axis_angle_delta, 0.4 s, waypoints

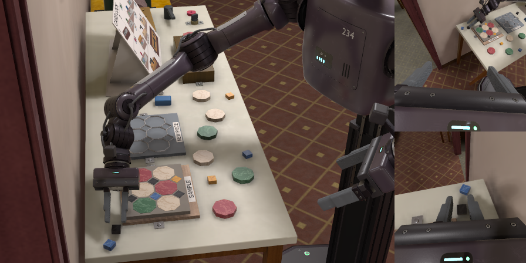R 702 -111 897, 43 68 -59, 85 -53 0, 28. L 496 371 1248, 37 -64 -68, -86 -51 1, 110. Base. Camera 1148 917 1920, -46 -68 -57, -83 55 0

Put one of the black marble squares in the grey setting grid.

right position: 0.1 -0.1 -2.3; rotation: -0.12 0.13 -0.98 0.5
left position: 0.0 0.0 0.0; rotation: 0.89 -0.42 0.17 0.1
base: 0.0 0.0 0.0
